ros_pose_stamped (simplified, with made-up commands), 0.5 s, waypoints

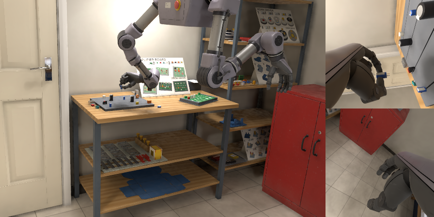R 314 -288 284, -21 -6 -98, 98 0 -21, 60, tips 15 9 125, 24 84 126, 5 84 125, -14 85 122, -36 84 110. L -114 541 134, -89 -1 -46, 13 -97 -21, 1, tips 16 -34 108, 22 -58 109, 5 -44 68, -12 -42 60, -27 -39 55. Base. Camera -827 -1306 564, 47 84 -27, 88 -47 6
right_pose: {position: {x: 0.3138, y: -0.2884, z: 0.2837}, orientation: {x: -0.701, y: -0.704, z: 0.094, w: 0.054}}
right_gripper: {position: 0.0600}
right_thumb: {thumb_x: 0.0153, thumb_y: 0.0092, thumb_z: 0.1246}
right_index: {index_x: 0.0239, index_y: 0.0842, index_z: 0.1257}
right_middle: {middle_x: 0.0050, middle_y: 0.0842, middle_z: 0.1253}
right_ring: {ring_x: -0.0142, ring_y: 0.0848, ring_z: 0.1217}
right_little: {little_x: -0.0359, little_y: 0.0844, little_z: 0.1095}
left_pose: {position: {x: -0.1141, y: 0.5406, z: 0.1336}, orientation: {x: -0.848, y: -0.109, z: 0.515, w: 0.058}}
left_gripper: {position: 0.0014}
left_thumb: {thumb_x: 0.0161, thumb_y: -0.0342, thumb_z: 0.1078}
left_index: {index_x: 0.0218, index_y: -0.0575, index_z: 0.1090}
left_middle: {middle_x: 0.0050, middle_y: -0.0437, middle_z: 0.0678}
left_ring: {ring_x: -0.0116, ring_y: -0.0417, ring_z: 0.0599}
left_little: {little_x: -0.0274, little_y: -0.0387, little_z: 0.0547}
base: {forward: 0.0000, left: 0.0000, turn_left: 0.000}

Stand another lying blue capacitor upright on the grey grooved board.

right_pose: {position: {x: 0.3133, y: -0.2868, z: 0.2834}, orientation: {x: -0.701, y: -0.705, z: 0.092, w: 0.055}}
right_gripper: {position: 0.0597}
right_thumb: {thumb_x: 0.0154, thumb_y: 0.0088, thumb_z: 0.1245}
right_index: {index_x: 0.0240, index_y: 0.0844, index_z: 0.1257}
right_middle: {middle_x: 0.0050, middle_y: 0.0837, middle_z: 0.1253}
right_ring: {ring_x: -0.0146, ring_y: 0.0855, ring_z: 0.1217}
right_little: {little_x: -0.0358, little_y: 0.0843, little_z: 0.1097}
left_pose: {position: {x: -0.1138, y: 0.5420, z: 0.1339}, orientation: {x: -0.848, y: -0.108, z: 0.516, w: 0.057}}
left_gripper: {position: 0.0000}
left_thumb: {thumb_x: 0.0161, thumb_y: -0.0365, thumb_z: 0.1071}
left_index: {index_x: 0.0219, index_y: -0.0555, index_z: 0.1078}
left_middle: {middle_x: 0.0050, middle_y: -0.0437, middle_z: 0.0679}
left_little: {little_x: -0.0274, little_y: -0.0386, little_z: 0.0547}
base: {forward: 0.0302, left: -0.0167, turn_left: 0.031}
